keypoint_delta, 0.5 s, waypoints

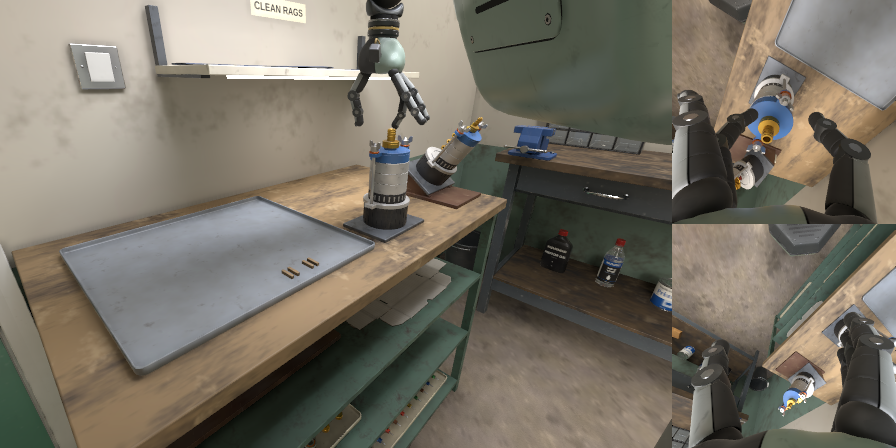R 394 -19 608, 0 100 0, -100 0 -1, 126, tips 0 -75 145, 23 74 147, 0 74 147, -23 74 147. L 88 78 730, -1 100 -1, -94 0 33, 60, tips 0 39 148, 23 -93 137, 0 -38 149, -23 -95 134. Base. Camera 343, 1 40 92, 100 -2 0

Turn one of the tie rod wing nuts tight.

R499500500501500500501500500 L500500500437500521563500478t500537497i500520510m500464497r500521512 B500500499
